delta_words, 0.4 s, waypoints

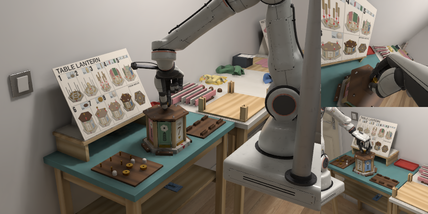R 1 535 1447, 3 100 4, 8 -5 100, 12, tips 21 52 176, 33 84 178, 8 86 178, -14 58 85, -30 54 80. Base. Camera 720, -1 35 94, 100 3 0

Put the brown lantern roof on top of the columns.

R down 8 tipaway 0 close 12t501506498i500497499m500498499r500500499l502501500 B500500500
